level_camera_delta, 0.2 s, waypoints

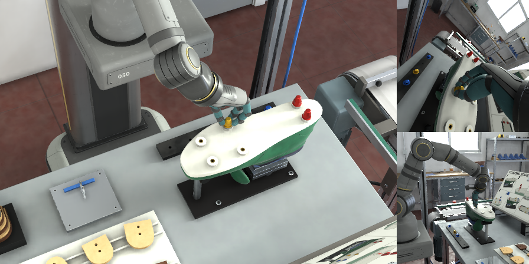R 108 1023 765, 1 100 0, 98 0 19, 7, tips 12 28 105, 19 46 105, 6 50 105. Base. Camera 1223, 4 81 58, 100 -5 0

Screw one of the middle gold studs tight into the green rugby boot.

R501500499500601501493t500513496i500498499m499491496 B500500500
